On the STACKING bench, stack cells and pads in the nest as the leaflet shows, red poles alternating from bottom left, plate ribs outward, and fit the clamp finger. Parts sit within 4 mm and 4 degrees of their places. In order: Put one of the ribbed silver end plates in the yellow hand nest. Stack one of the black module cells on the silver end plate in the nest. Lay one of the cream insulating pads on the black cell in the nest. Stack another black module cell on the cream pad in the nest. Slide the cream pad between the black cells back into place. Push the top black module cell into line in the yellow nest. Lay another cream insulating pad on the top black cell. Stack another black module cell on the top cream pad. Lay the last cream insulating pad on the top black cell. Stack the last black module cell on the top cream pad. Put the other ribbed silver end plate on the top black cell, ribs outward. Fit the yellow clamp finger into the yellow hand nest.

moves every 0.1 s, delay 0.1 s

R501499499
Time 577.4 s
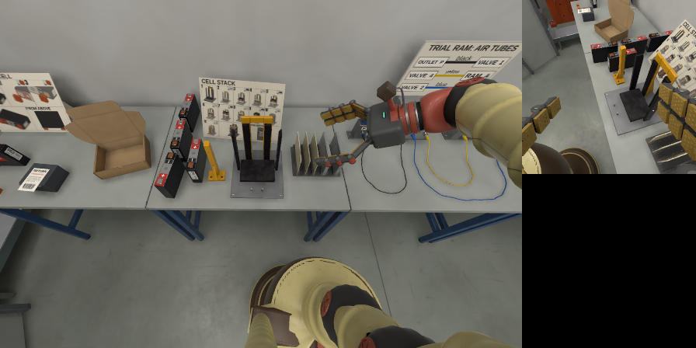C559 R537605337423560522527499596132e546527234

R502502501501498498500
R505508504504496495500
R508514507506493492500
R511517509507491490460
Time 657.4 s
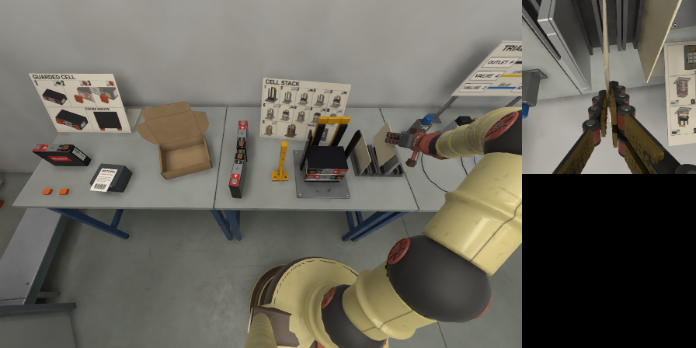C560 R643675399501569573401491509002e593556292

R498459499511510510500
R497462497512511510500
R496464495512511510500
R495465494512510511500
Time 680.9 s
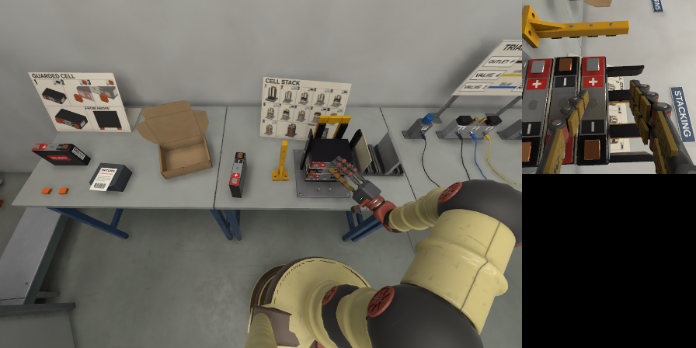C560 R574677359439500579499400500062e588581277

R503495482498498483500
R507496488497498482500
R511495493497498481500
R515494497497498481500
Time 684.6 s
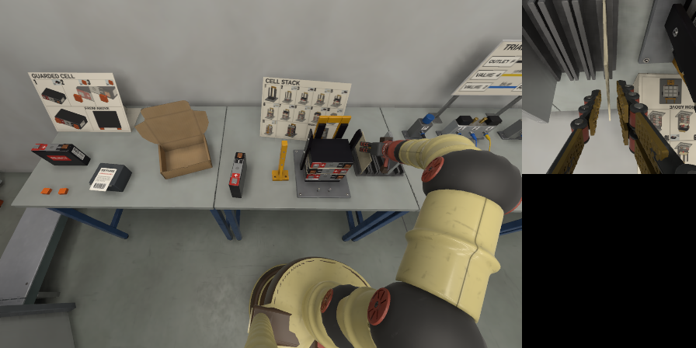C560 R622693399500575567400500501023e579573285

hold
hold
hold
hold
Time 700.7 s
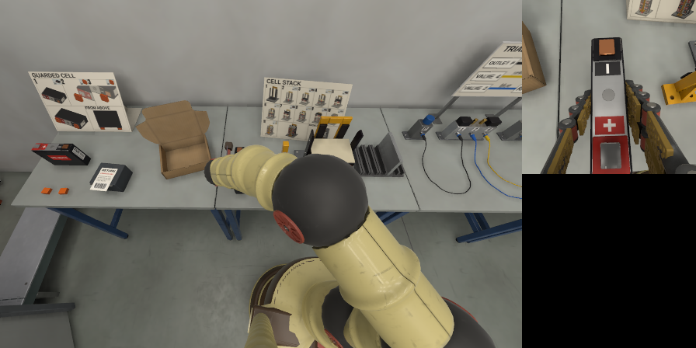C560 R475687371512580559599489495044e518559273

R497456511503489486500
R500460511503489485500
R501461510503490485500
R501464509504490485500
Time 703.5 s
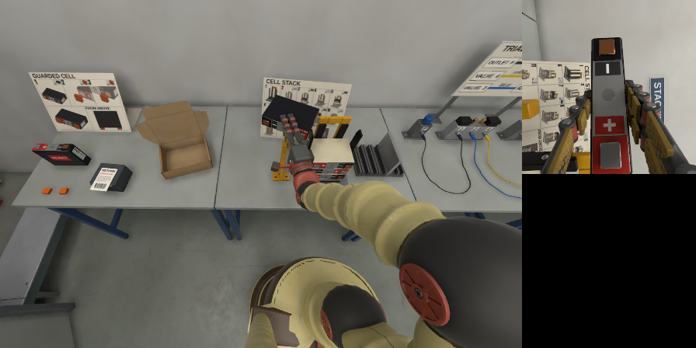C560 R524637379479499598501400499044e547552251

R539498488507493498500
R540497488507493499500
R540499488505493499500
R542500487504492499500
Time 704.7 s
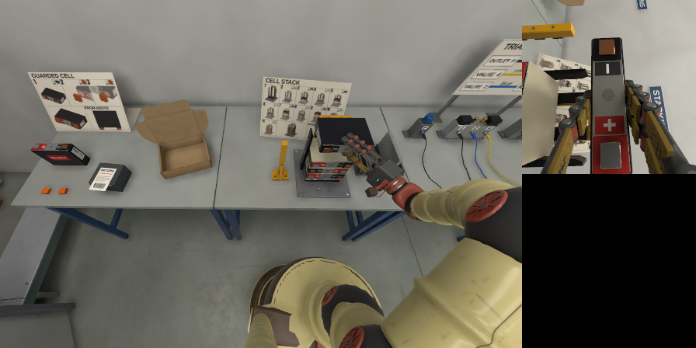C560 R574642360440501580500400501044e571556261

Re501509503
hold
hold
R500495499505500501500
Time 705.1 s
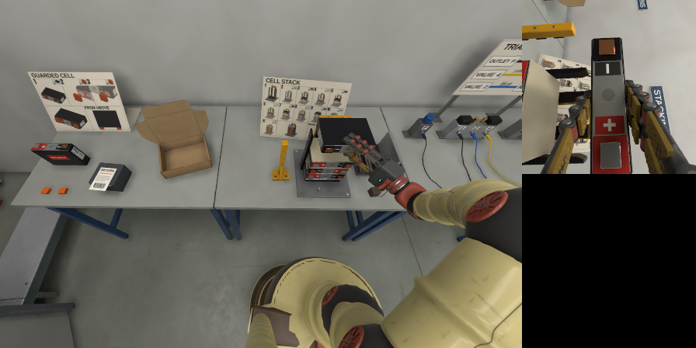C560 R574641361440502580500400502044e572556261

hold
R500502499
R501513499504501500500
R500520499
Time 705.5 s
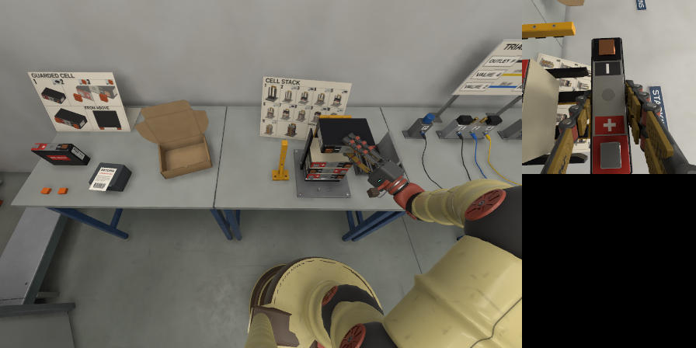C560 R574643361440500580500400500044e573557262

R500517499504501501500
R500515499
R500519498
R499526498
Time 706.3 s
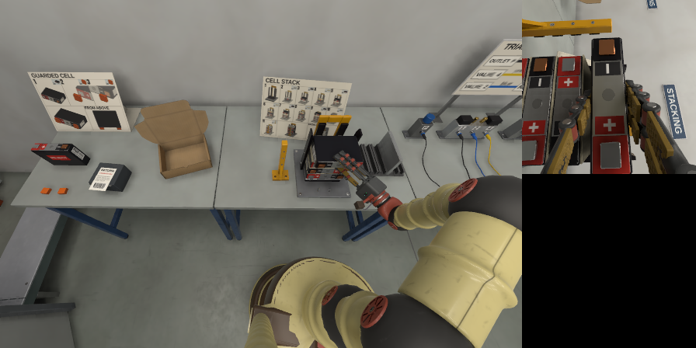C560 R574668360441499581500400499044e584572273

R499502497
R499502498502500500517
hold
hold
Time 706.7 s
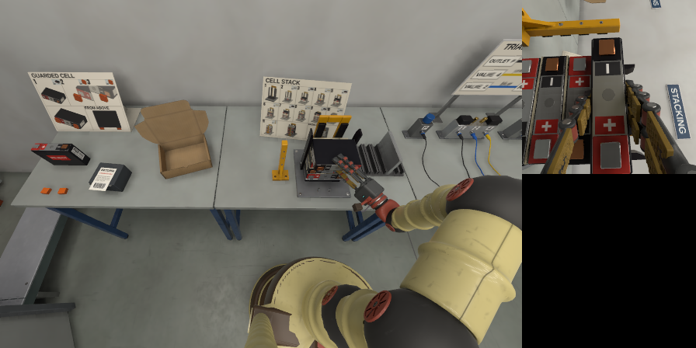C560 R574671360441500581500400499044e586575276

hold
hold
hold
hold
hold
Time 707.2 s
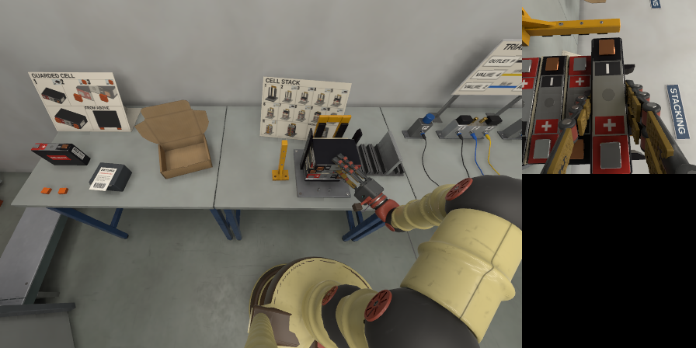C560 R574671361441499581500400499048e587575276

hold
hold
hold
hold
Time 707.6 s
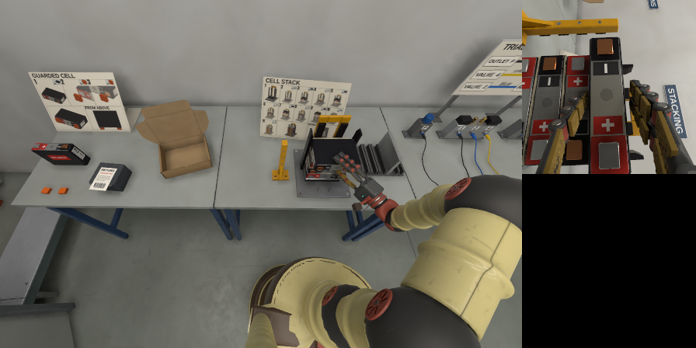C560 R574671361441498581500400497062e587576277

hold
hold
hold
R498499499
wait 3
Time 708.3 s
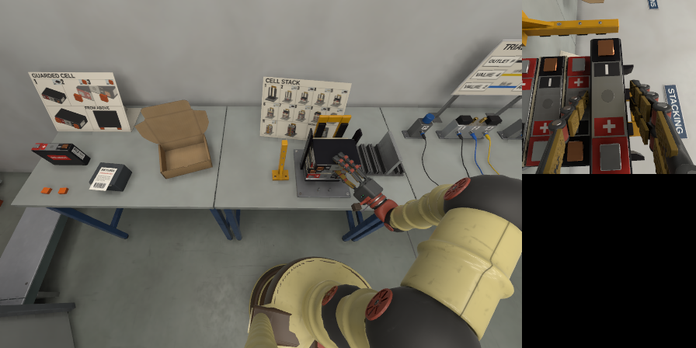C560 R574671361441498581500400497062e587576277

R499498489
R499498479
R499498473
R499496473
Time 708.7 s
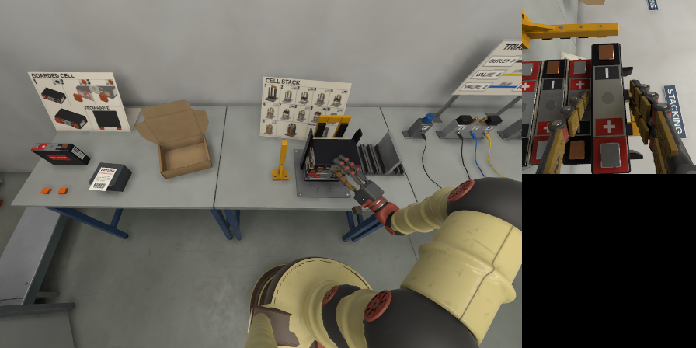C560 R574671357441498581500400498062e587575275

R500488479
R500481487
R500482497
R500488503
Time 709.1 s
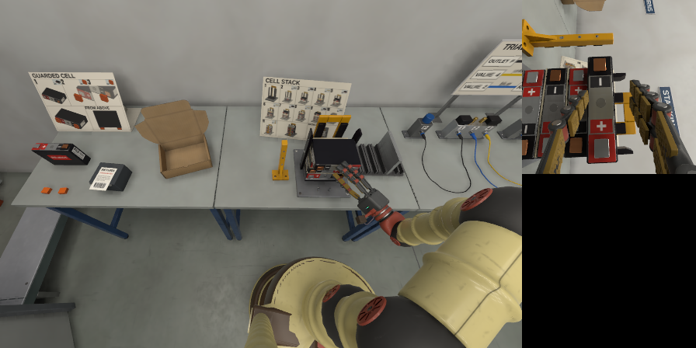C559 R574667349441498581500400497062e586571269

R500494510
R500498515
R500499520
R500498525
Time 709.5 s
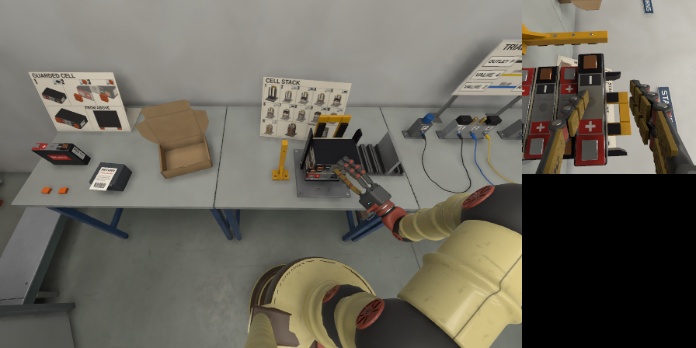C559 R574664353440498580500400498061e585570271

R499499524
R499499520
R499498513
R499498508
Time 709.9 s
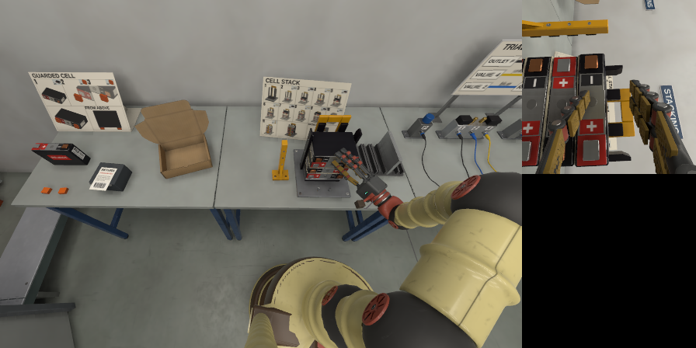C559 R574665362440498580501400498061e585571276

R499497505
hold
R499498505
hold
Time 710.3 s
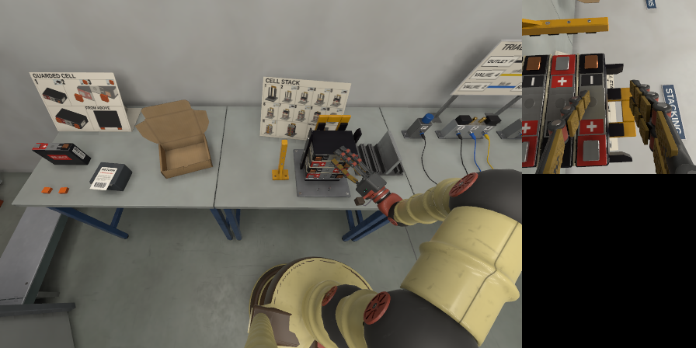C559 R574665364440499580500400499062e585571278

R499497503
R499497493
R499497483502501499500
R500499477502501493500
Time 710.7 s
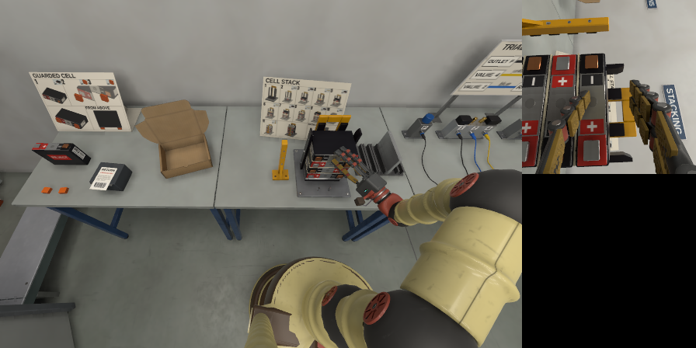C559 R575664363441499580500400499061e585571276

R505499478501501486475
R512499485499500483500
R519498493498500481500
R526498501498500481500
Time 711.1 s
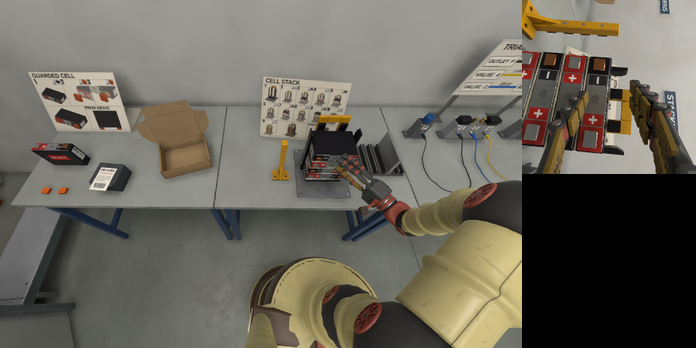C559 R577665355442508581484401498062e583566269

R531498506497500481500
R536497510497500481500
R539496513497500481500
R541497515496500481500
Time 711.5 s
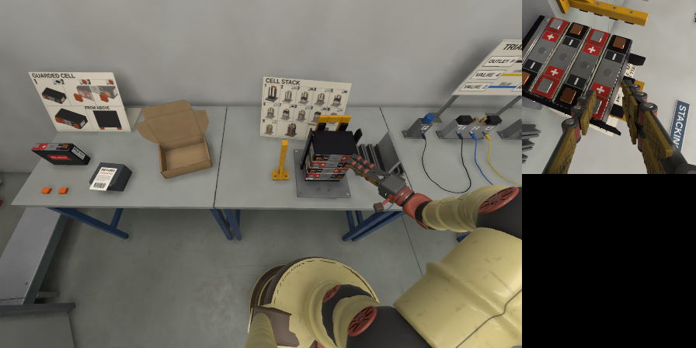C559 R590664357447526580458409501036e581560265

R544497518496500481500
R545497521496500481500
R545498523496499481500
R546499524496499481500
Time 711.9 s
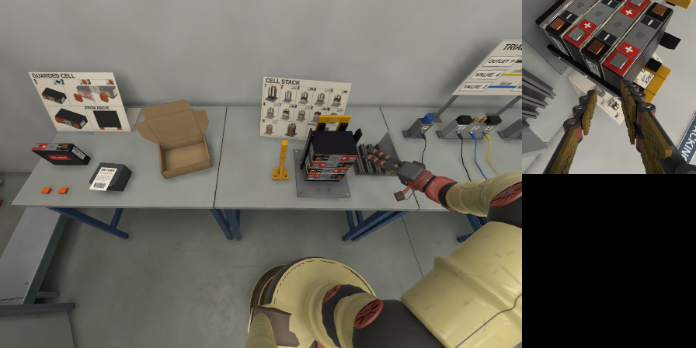C559 R609664365455544578435424505037e583558266

R546500525496499481500
R544501525496499481500
R543502526497499480500
R541504526497499480500
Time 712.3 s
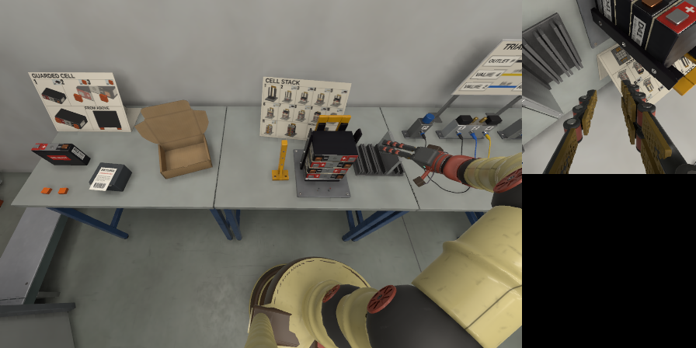C560 R628665376467559574417445507037e588559272

R538506526496498481500
R534508525496497481500
R530511525496497481500
R523514522497497482500
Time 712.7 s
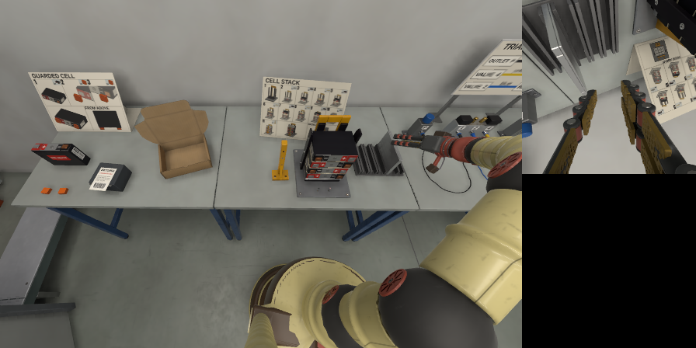C560 R645668387482570569405470505037e593562279

R517516519497497483500
R510517514497496485500
R504515510498497488500
R499509505499498493500
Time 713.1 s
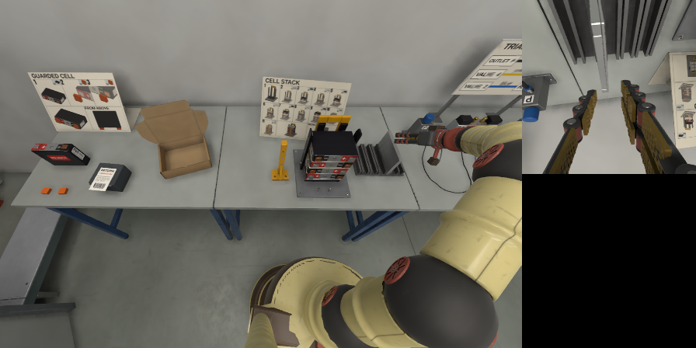C560 R654675396495576565400494500037e595567286

hold
hold
hold
hold
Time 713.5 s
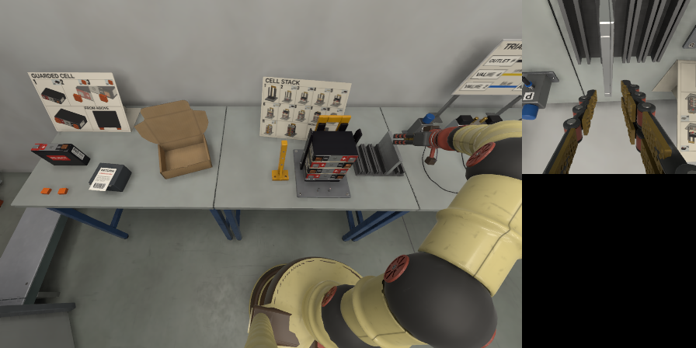C560 R654677397499577564400500499037e594568288

hold
hold
R498499499
hold
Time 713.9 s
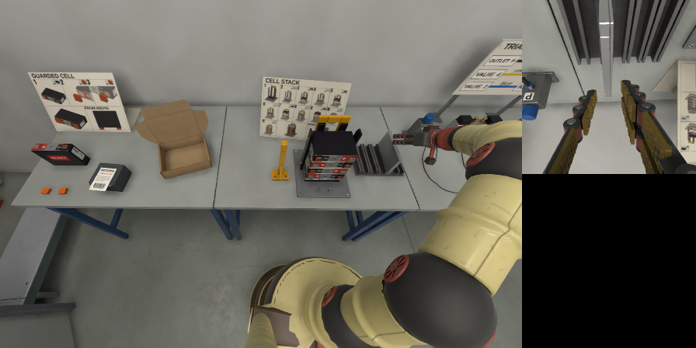C560 R654677397499577564400500499037e594568288

R498498499
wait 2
R499507502500502499500
R500515506500503499500
R500521510
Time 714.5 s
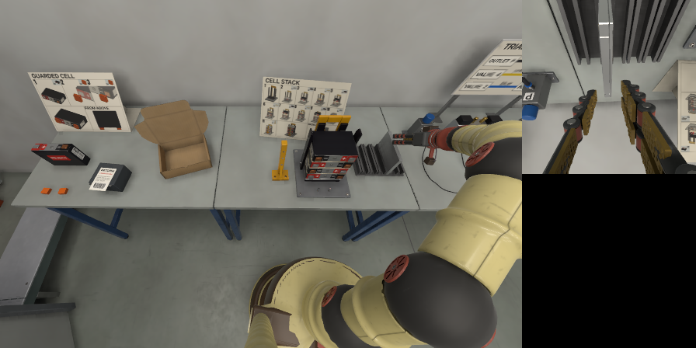C560 R654678398500577564400500500037e594568288

R500521511
R499521509
R498516507501500500464
R498510505
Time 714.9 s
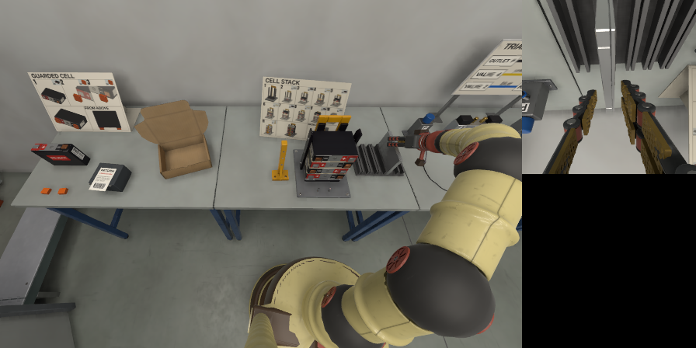C560 R654688402501577564400500501037e597574293

R498506502
R499501501
hold
hold
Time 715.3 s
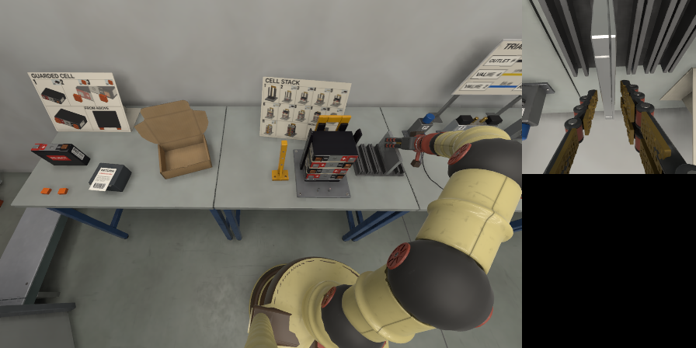C560 R654692404501577564400500501031e597577295

hold
hold
hold
hold
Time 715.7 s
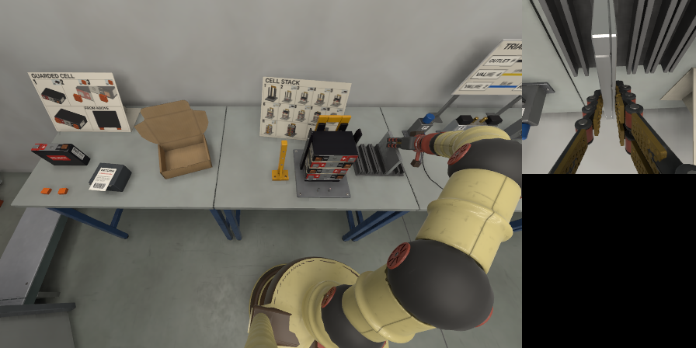C560 R654692404501577564400500501016e598577295

hold
hold
R499498498
hold
hold
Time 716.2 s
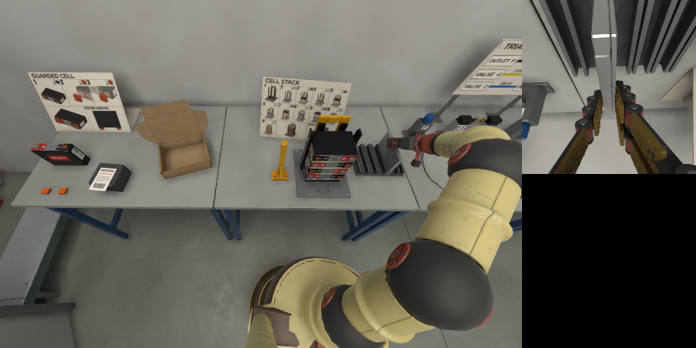C560 R654692404501577564400500501015e597577295

R499498499
R499496499
R499486499
R499474499500500499500
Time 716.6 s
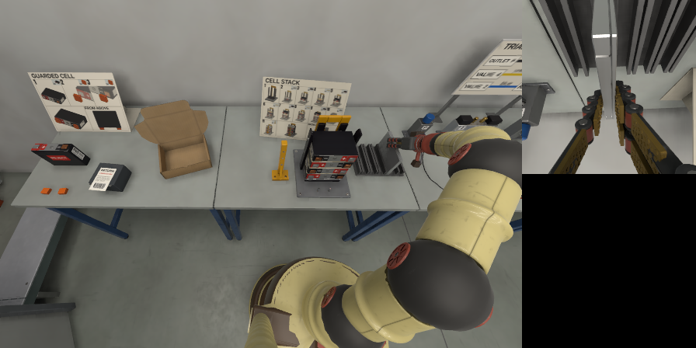C560 R654692404501577564400500501015e597577295

R499461498500496498500
R498457496500492496500e496485494
R498457495501487493500e497488492
R497458494502484492500
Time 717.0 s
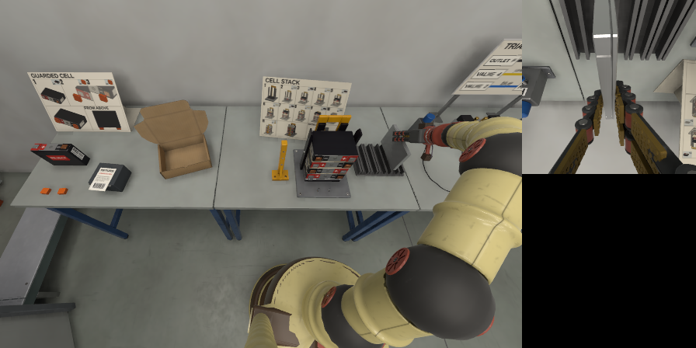C560 R654677403499577564400504493015e595570292

R496458493503483492500
R495460491503482492500
R493462490503482492500
R492462490504483492500
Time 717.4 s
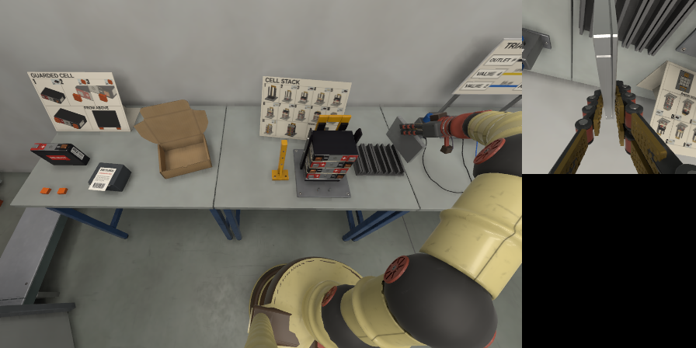C560 R652662400491575566406516469015e593564286

R491463490504483491500
R489465489505483491500
R487467488506483492500
R485469486506483492500
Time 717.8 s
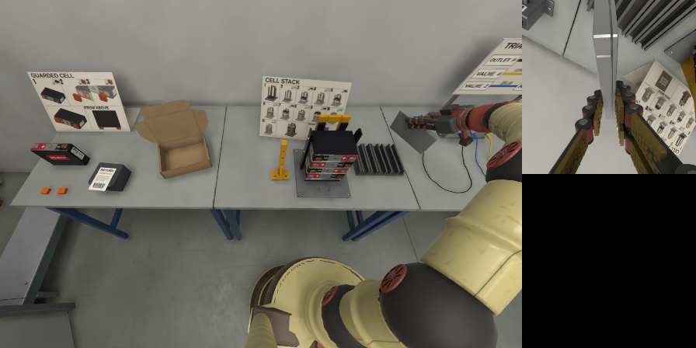C560 R648648396484572568419530449015e591559281

R484470485507483492500
R482472484508484492500
R480475484508484493500
R478476484509484493500
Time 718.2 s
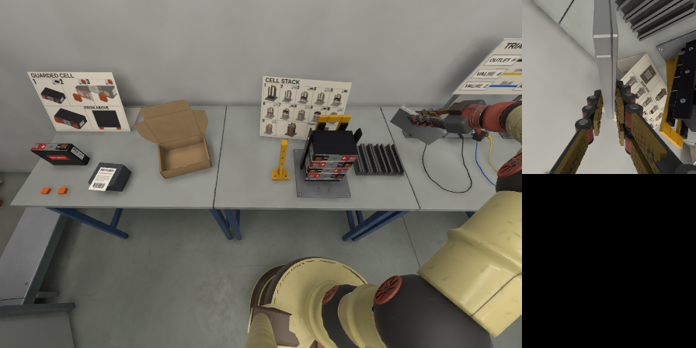C560 R642637390475567570437544436015e587555275

R476479483510485493500
R474482481510485493500
R472483481511485493500
R470486481512486493500
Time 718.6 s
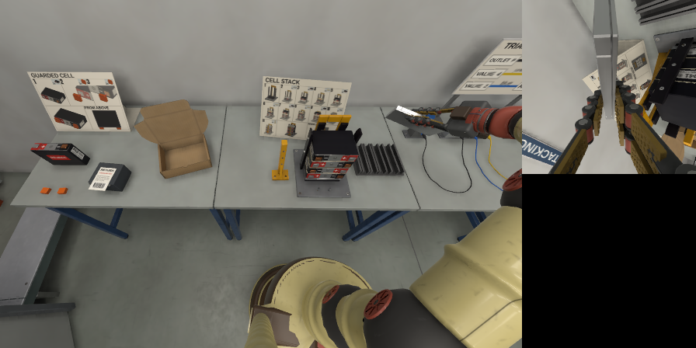C560 R632629383466559573458559432015e582552268

R468490480513487494500
R465493480513487495500
R463496480514487495500
R461499480515488495500
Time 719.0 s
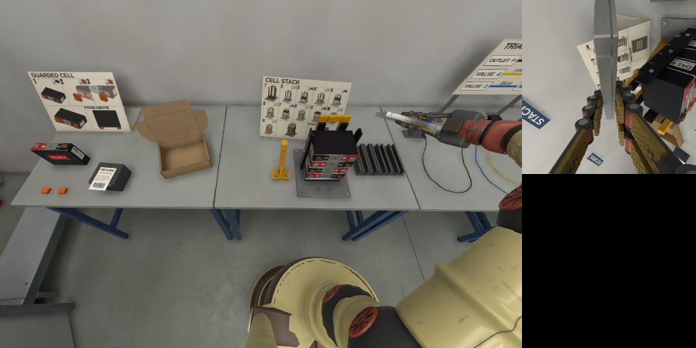C560 R619626376456549576476575438015e576551262

R459504480515489495500
R457507481516490496500
R456511482517491497500
R455515483517491497500
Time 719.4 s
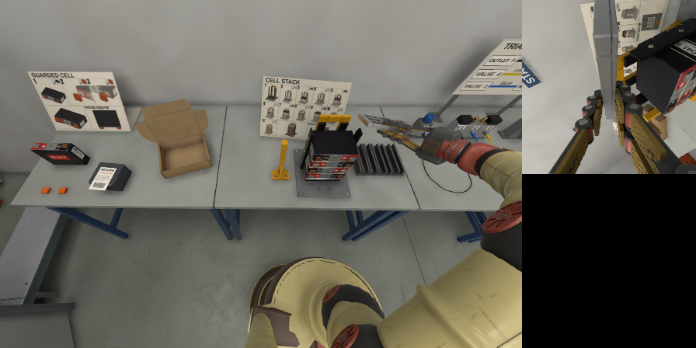C560 R602629368448534578490588455015e570552256

R454518484518492497500
R454521485518493498500
R455524487518494498500
R457524488517495498500
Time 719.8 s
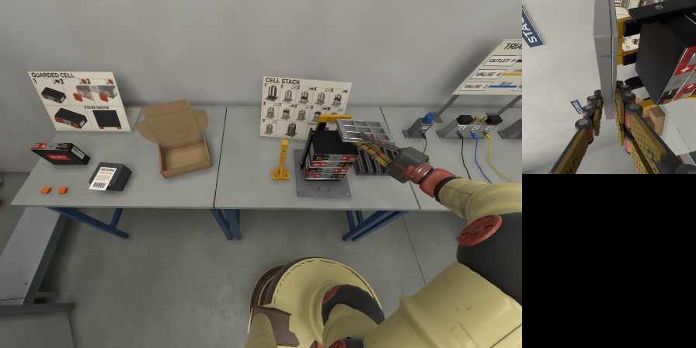C559 R583638362440516579497598478015e566557255

R463522491515496499500
R471518493512497499500
R484510496507499499500
hold
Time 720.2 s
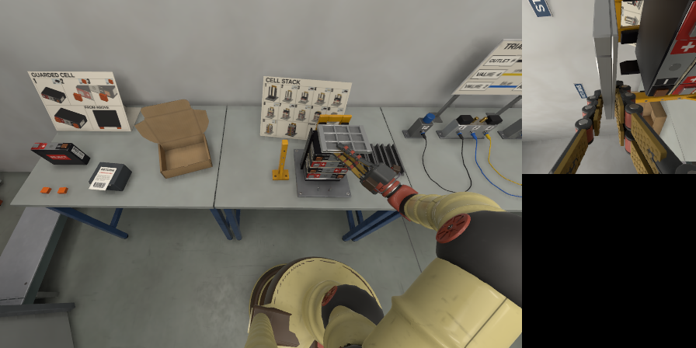C560 R568647359437502577499600497015e567564258

hold
hold
hold
R500498499
hold
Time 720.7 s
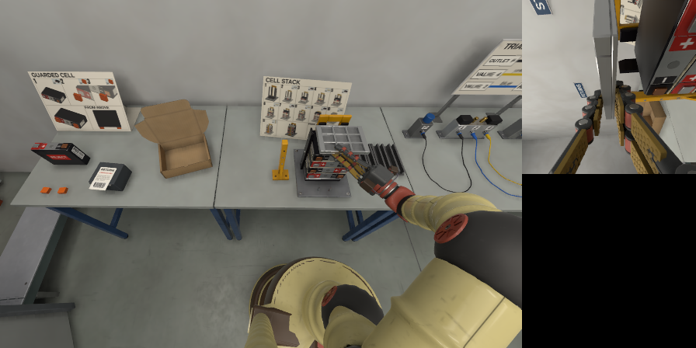C559 R568648359437502578500600498015e567565258

R501498499
hold
hold
hold
R500503498502499499500
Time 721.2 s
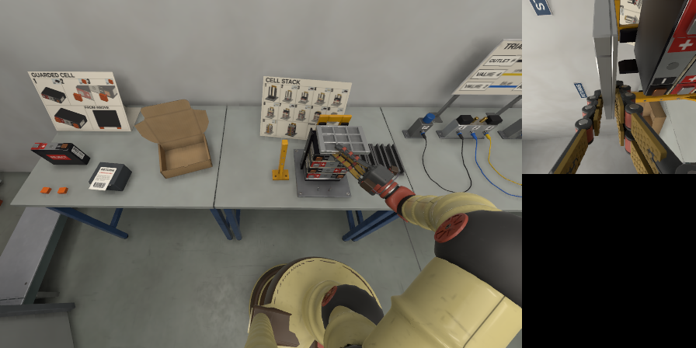C560 R568648359437502578500600498015e567565258

R500508498502499498500
R500512499
R500513499
R500515498
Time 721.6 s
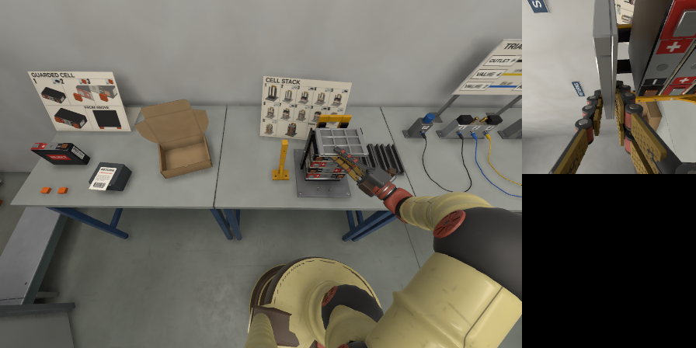C560 R568652359436502577501600498015e569567260

R499517498502501499500
R499515499
R500512499501500500500
R500508499
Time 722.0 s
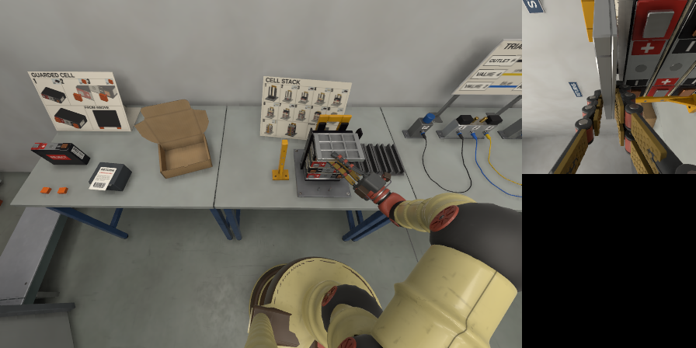C560 R568660359437501577502600500015e572571263

R500505499500500500516
R500502499
hold
hold
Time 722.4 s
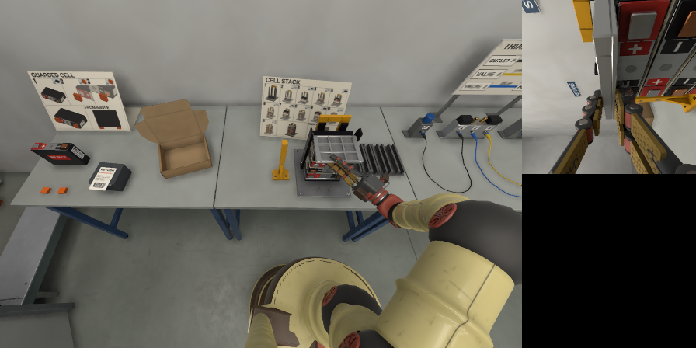C560 R568662359436502577501600499015e574573265

hold
hold
hold
hold
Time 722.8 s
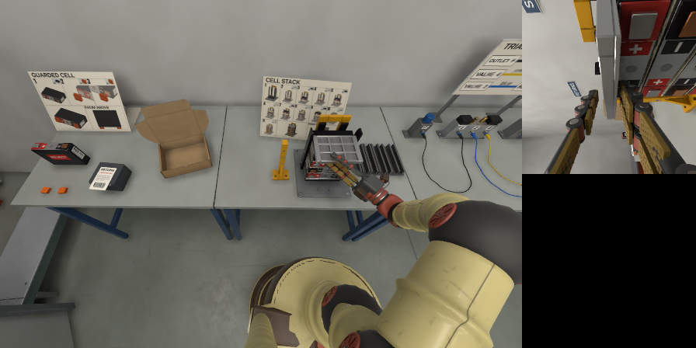C559 R569662359436501577501600499032e574573265

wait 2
R499498489
R499498479
R499498473
R500497473
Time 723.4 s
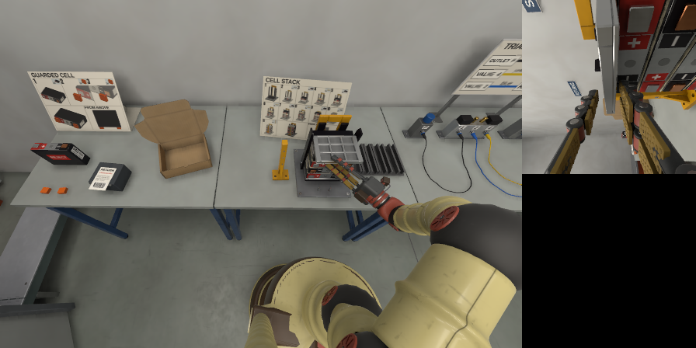C560 R568662355437501577501600499032e573572263

R502491479
R505486488
R507486497
R507490503
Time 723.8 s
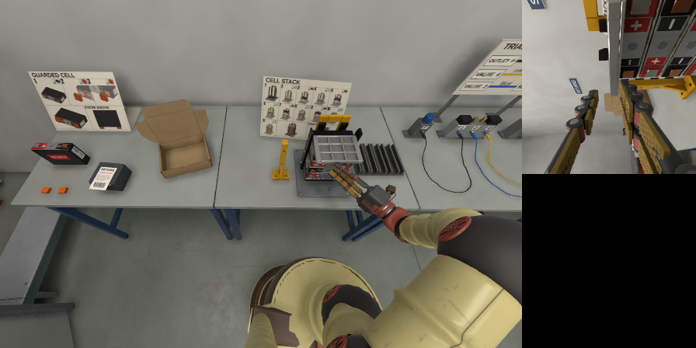C559 R570660347437502578502600499032e572570259

R505495509
R502499514
R500499519
R500499522
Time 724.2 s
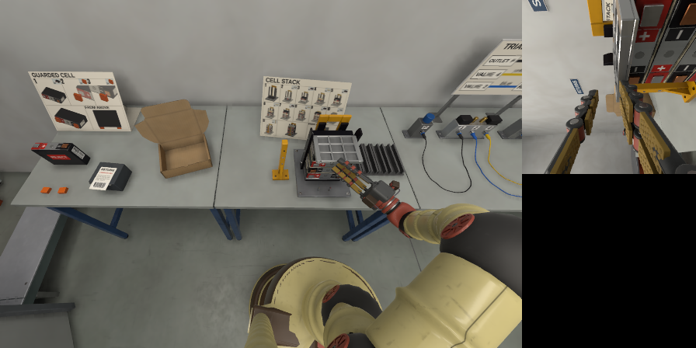C559 R572658351436501577501600499032e573569260

R500499521
R500499517
R500498511
R500498507
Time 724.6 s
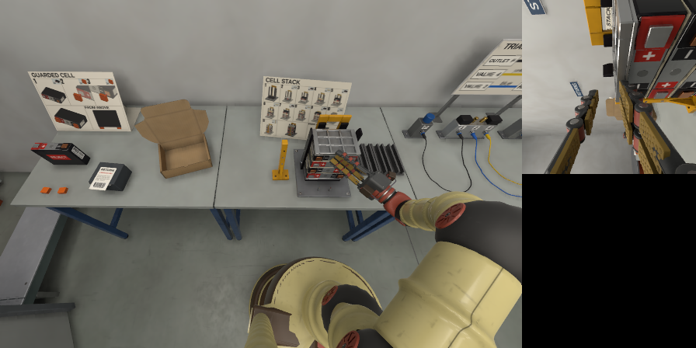C559 R572658360436501577501600499032e574571264

hold
hold
R499498491
R499499480501500498500
